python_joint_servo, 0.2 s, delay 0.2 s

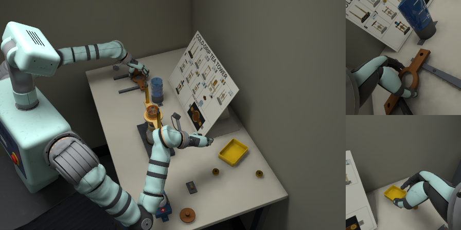R joints 19 34 -6 126 29 -102 138, 535 -309 930, 70 29 -65, 38 -92 0, 18, tips 13 18 104, 13 60 105, 5 36 62. L joints 54 46 -42 63 91 -56 -7, 635 267 783, 0 0 -100, -81 59 0, 59, tips 13 -2 104, 18 -74 105, 3 -75 105. Torso joints 222. Base. Camera -100 -882 2012, 43 51 -75, 76 -65 -1
right.servo_j([0.336, 0.589, -0.104, 2.192, 0.508, -1.779, 2.409])
right.gripper.move(0.018)
right.move_thumb(0.013, 0.018, 0.104)
right.move_index(0.013, 0.060, 0.105)
right.move_middle(0.005, 0.036, 0.062)
left.servo_j([0.937, 0.806, -0.740, 1.104, 1.591, -0.986, -0.128])
left.gripper.move(0.059)
left.move_thumb(0.013, -0.002, 0.104)
left.move_index(0.018, -0.074, 0.105)
left.move_middle(0.003, -0.075, 0.105)
torso.move(0.222)
base.move(0.000, 0.000, 0.000)

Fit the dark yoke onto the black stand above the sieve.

right.servo_j([0.336, 0.589, -0.104, 2.193, 0.508, -1.779, 2.409])
right.gripper.move(0.017)
right.move_thumb(0.013, 0.019, 0.104)
right.move_middle(0.005, 0.037, 0.062)
left.servo_j([0.977, 0.878, -0.733, 1.210, 1.622, -1.075, -0.014])
left.gripper.move(0.044)
left.move_thumb(0.015, -0.033, 0.100)
left.move_index(0.017, -0.054, 0.103)
left.move_middle(0.004, -0.065, 0.104)
